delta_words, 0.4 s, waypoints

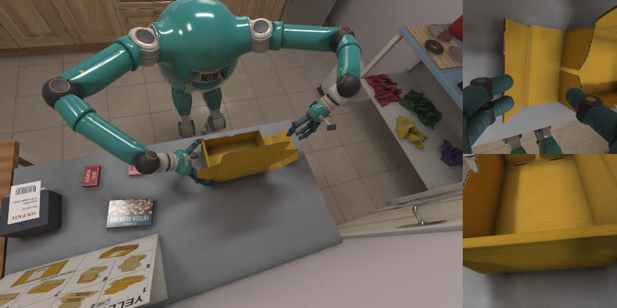R 22 754 301, 76 59 28, 28 9 -96, 126, tips 0 -88 137, 12 82 141, -12 82 142. L 352 679 409, -41 86 -30, -84 -48 -26, 51, tips 0 34 146, 12 -34 146, -12 -33 146. Base. Camera 798, 14 90 41, 99 -15 0

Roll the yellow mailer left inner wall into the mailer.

R down 1 tipaway 0t500506503i500495503m500495503 L right 26 down 35 away 2 tipaway 1 cw 4 tipright 4 open 1t500500500i500500501m500500500 B500500500
